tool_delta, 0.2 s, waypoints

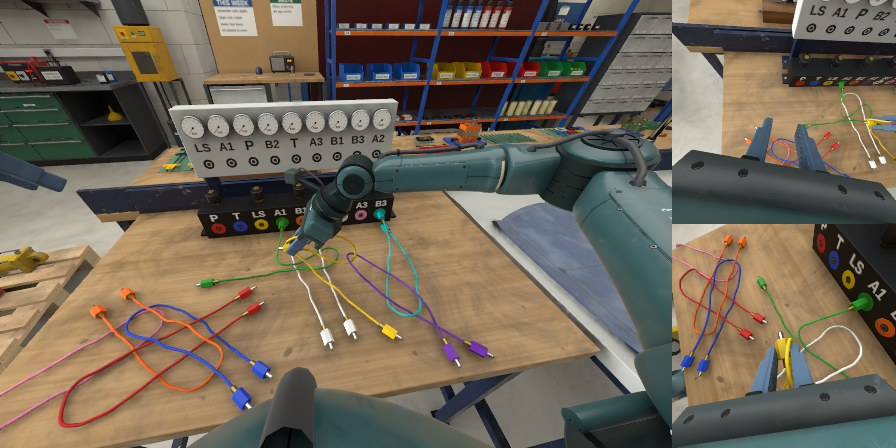R -91 341 345, -60 80 4, 7 0 100, 18. L -423 154 285, 7 83 55, 99 -1 -12, 32. Base. Camera 455, 0 63 77, 100 0 0

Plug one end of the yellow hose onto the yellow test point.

R524519519479500527482 L500500500 B500500500
